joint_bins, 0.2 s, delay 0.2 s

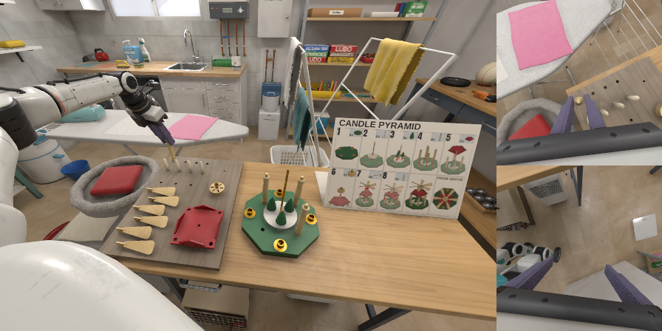R joints 50 124 -57 133 -75 75 -167, 222 -458 133, 0 0 -100, 1 -100 0, 128. L joints 109 73 -117 55 104 -67 -13, 520 659 123, 34 4 -94, 12 -99 0, 27. Torso joints 390. Base. Head 31 39. Camera 143 45 511, 66 40 -63, 52 -85 0

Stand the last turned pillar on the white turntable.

128 128 128 128 128 128 128 255 132 128 130 128 126 123 129 0 128 128 128 128 128 128
